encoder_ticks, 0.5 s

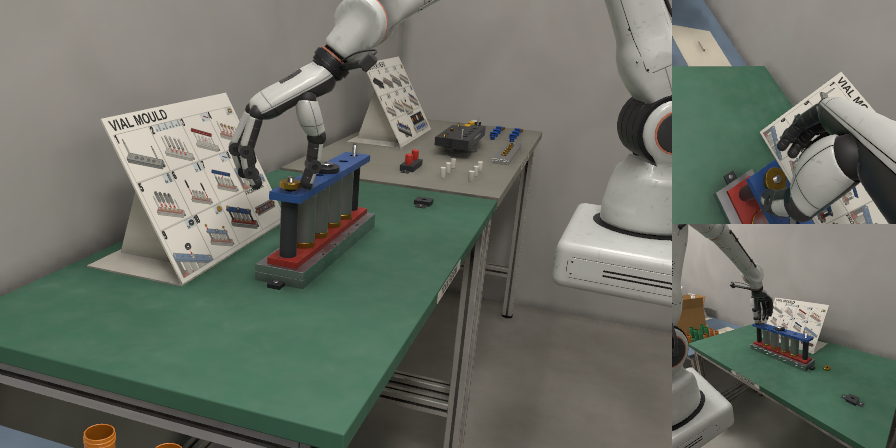R joints -25 18 103 7 26 -26, 629 314 182, 0 0 -100, 83 56 0, 64, tips 23 21 177, 30 106 178, 6 106 178, -17 107 173, -39 110 155. Torso joints 507. Base. Camera 64 1378 480, 38 -88 -30, -91 -41 5
1761,2252,3221,2125,2348,1751,64,23,21,177,30,106,178,6,106,178,-17,107,173,-39,110,155,507,0,0,2048

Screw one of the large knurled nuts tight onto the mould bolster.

1766,2223,3262,2144,2335,1736,41,22,22,177,30,84,178,6,83,178,-17,84,173,-39,87,155,507,0,0,2048
